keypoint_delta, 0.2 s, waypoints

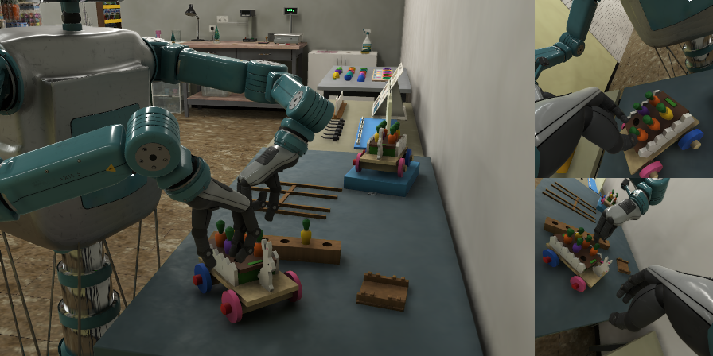R -64 360 709, 0 100 1, 81 -1 58, 30, tips 15 25 124, 24 69 125, 6 69 125. L -15 388 922, 1 100 0, 85 -1 53, 14, tips 15 -26 124, 15 -68 125, 6 -43 72. Base. Camera 1403, 0 32 95, 100 0 0

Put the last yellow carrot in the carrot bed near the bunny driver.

R500500500496500498504500503t501499500i500500500m500500500 L521491533505500501495500499t500500500i500500500m500500501 B500500500
